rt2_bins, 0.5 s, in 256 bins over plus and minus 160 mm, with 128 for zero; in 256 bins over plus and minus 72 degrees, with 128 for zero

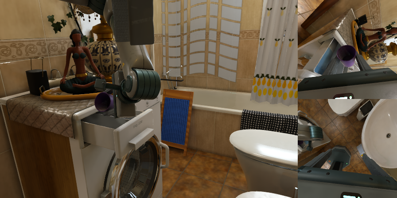R 483 -129 1101, 0 0 -100, 0 -100 0, 128. L 462 284 878, -30 86 -41, 6 45 89, 60. Camera 430 -424 1100, 23 93 -29, 97 -26 -4

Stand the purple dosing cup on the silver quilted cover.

0 128 128 128 128 128 128 0 125 129 139 108 160 113 170
